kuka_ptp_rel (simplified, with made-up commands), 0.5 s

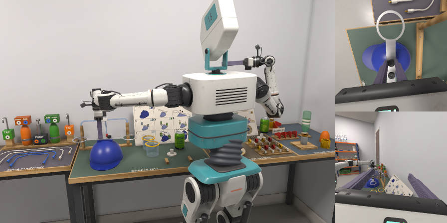R joints 27 47 41 133 -67 83 4, 350 -234 552, 58 81 -7, 81 -58 -7, 128. L joints 78 61 -79 64 -95 87 83, 514 513 144, 0 0 -100, 99 -16 0, 24. Torso joints 384. Base. Camera -1049 713 693, 90 -37 -26, -38 -92 -1

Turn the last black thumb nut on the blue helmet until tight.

R: PTP_REL {A1 -0.06, A2 -0.07, A3 0.04, A4 0.04, A5 -0.02, A6 0.03, A7 -0.03}
L: PTP_REL {A1 1.09, A2 -0.21, A3 -1.84, A4 -0.59, A5 0.98, A6 -0.31, A7 -61.52}
L: GRIP(0.0)
